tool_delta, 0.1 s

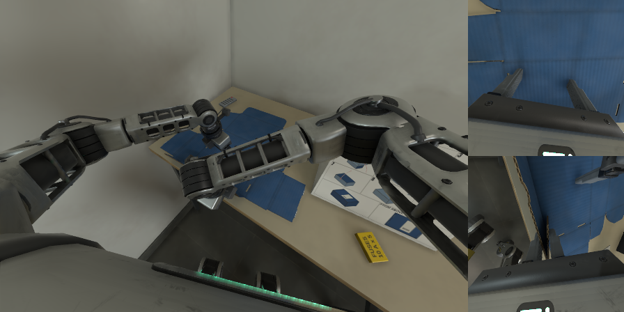R -17 441 224, 23 90 37, 47 -44 76, 15. L -48 476 409, 17 97 17, 69 0 -72, 89. Base. Head 12 52. Camera 1293, 0 78 62, 100 0 0

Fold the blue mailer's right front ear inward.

R501500501500500500499 L495502511500499500500 B500500500 E500499
